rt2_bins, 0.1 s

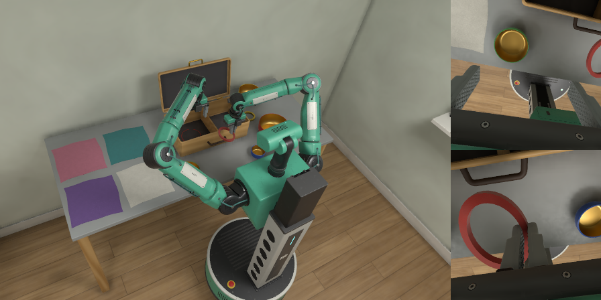R 444 -15 987, 0 1 -100, 1 -100 -1, 6. L 448 227 1175, 0 0 -100, 0 -100 0, 110. Base. Camera -589 790 2293, 53 -40 -75, -50 -86 11

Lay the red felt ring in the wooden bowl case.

0 143 135 128 128 128 128 244 128 128 128 128 128 128 0 128 128 128
